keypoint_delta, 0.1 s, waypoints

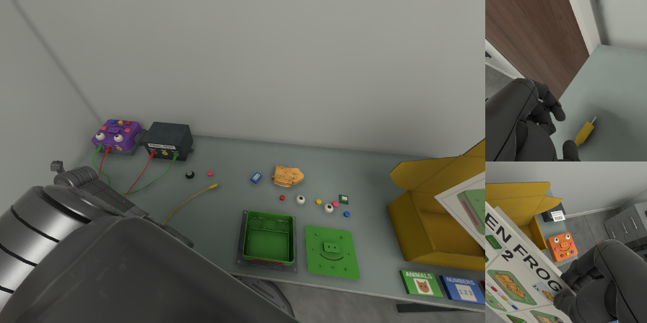R 515 92 6, -20 97 -11, 85 23 48, 0, tips 16 41 124, 21 53 125, 3 51 124, -12 49 123, -27 51 108. L -547 631 240, -16 98 14, 67 0 74, 15, tips 17 -26 106, 18 -68 108, 6 -44 74, -10 -41 66, -21 -40 59. Base. Head 30 52. Camera 663, 0 79 62, 100 0 0

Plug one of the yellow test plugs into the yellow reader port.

R499500501500499498500499498t501531484i498477488m501493496r500498499l500500500 L490525505503500504497500496t500500500i500501500m500500500l500500500 B500500500 E500500
